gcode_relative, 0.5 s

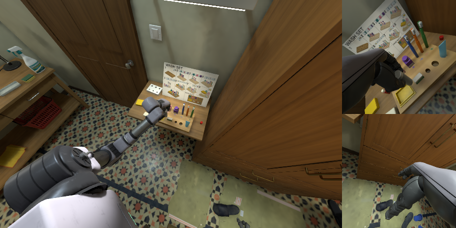R 269 -330 83, 0 0 -100, 100 0 0, 96, tips 15 -12 123, 26 105 124, 5 106 125, -16 106 122, -40 102 103. L 481 378 155, 1 0 -100, -98 -18 -1, 19, tips 15 -29 124, 22 -63 125, 5 -63 125, -12 -43 56, -28 -40 51. Base. Head 45 60. Camera 207 47 856, 35 36 -87, 71 -70 0

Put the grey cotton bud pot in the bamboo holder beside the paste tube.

T2 G91 G1 X46.1 Y-95.1 Z-25.6 A-0.2 B-0.6 C0.2 S4.1
